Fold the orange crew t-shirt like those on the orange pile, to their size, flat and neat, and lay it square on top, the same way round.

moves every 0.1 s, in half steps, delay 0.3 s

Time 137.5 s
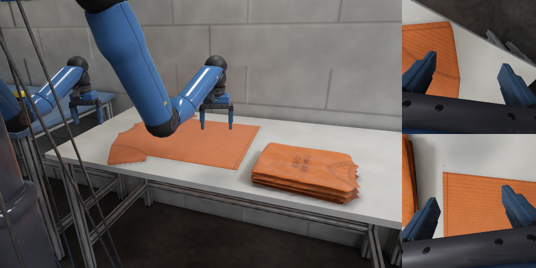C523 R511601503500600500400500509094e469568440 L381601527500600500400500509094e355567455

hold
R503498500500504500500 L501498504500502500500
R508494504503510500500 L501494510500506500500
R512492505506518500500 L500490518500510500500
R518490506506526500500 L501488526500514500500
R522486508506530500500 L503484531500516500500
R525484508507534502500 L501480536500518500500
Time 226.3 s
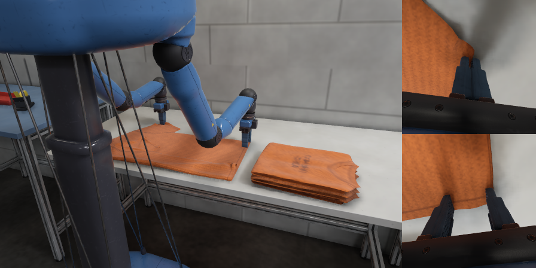C523 R550646558500600500538500593050e503605496 L441646635500600500538500593004e407588562

R500506500500500500495
R499506498
R497506497500500500490
R496506495
R496506495500500500496
R498506494
R499506496500500500495
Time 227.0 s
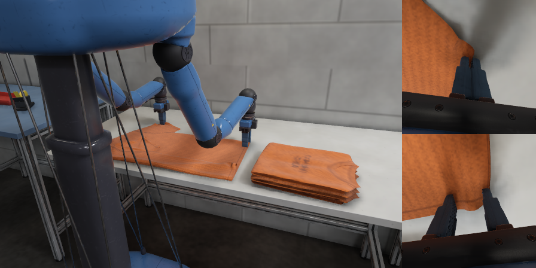C523 R549646558500600500538500593040e503605495 L441646635500600500538500593004e407588562

R498506494
R498506494498500501495
R498506494
R499506496501500502495
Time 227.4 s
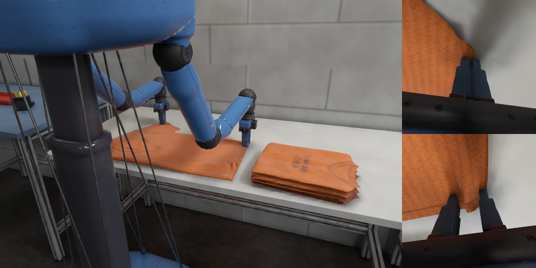C523 R549646557501600500538500593031e502606495 L441646635500600500538500593004e407588562

R498506494
R498506494500500500496
R496506495
R496506495498500501495
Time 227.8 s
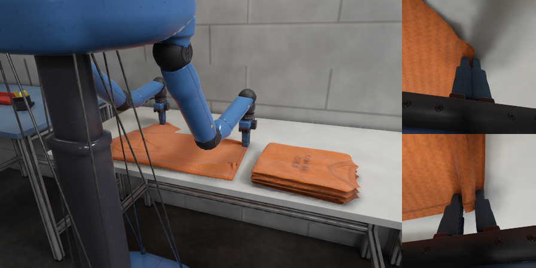C523 R548646556500600500538500593021e502606494 L441646635500600500538500593004e407588562

R498506494
R498506494500500500494
R496506493500500500494
R495506491
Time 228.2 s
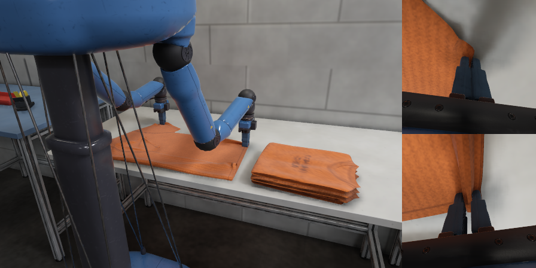C523 R548646555500600500537500593013e502607493 L441646635500600500538500593004e407588562

hold
hold
hold
hold
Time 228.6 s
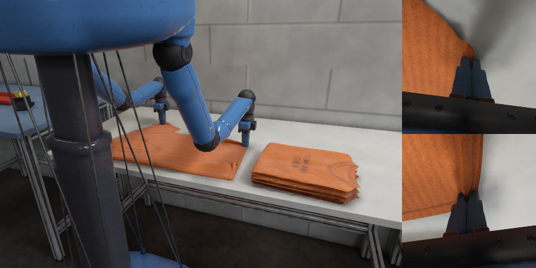C523 R547646554500600500537500593005e501607492 L441646635500600500538500593004e407588562

hold
R497500497 L498496494502500499500
R498496494500500500500 L494486487505500496500
R498492494502500499500 L493476482507500496500
R498488494504500499500 L492468478510500497500
R498486491504500499500 L491462474512500495500
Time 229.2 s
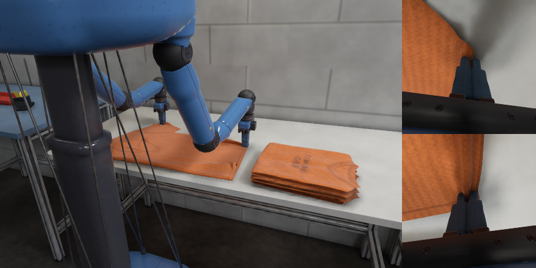C523 R547646553500600500537500593005e501608491 L441645634501600501538499593004e406591560

R498484491506500498500 L488460471512500495500
R498484491506500498500 L487458469513500494500
R497484490504500499500 L486456468516500494500
R497484490504500499500 L486454468516500494500
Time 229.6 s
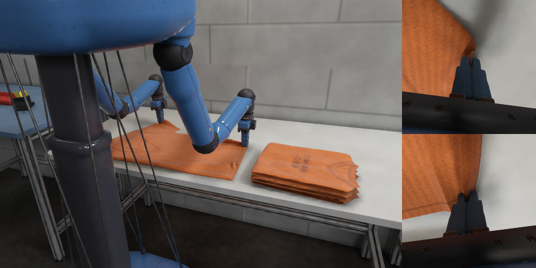C523 R547643552501600503537497593005e499609489 L439638629504599510538490592004e402598552

R497486490505500496500 L487456466515500493500
R498488491505500496500 L487458466515500493500
R498488491506500498500 L486460468515500496500
R498488491507500499500 L486462468515500496500
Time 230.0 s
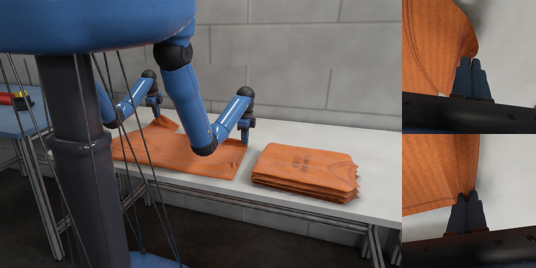C523 R546640550503600507537492592005e498610487 L436627621509597522537477590004e398604542

R497490490507500496500 L486464468513500494500
R497490490507500496500 L487464466513500494500
R497490490507500496500 L487466466512500495500
R497492490506500498500 L486468468510500497500
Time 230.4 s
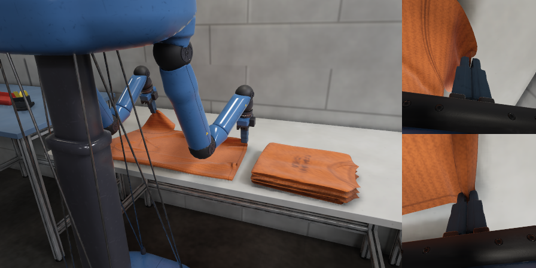C523 R546637548505599512537487592005e496611484 L433619614513593533535465587004e395608534

R498494491506500498500 L486472468510500497500
R498494491507500496500 L487474466509500495500
R497496490507500496500 L486472468510500494500
R497496490509500498500 L486474468512500495500
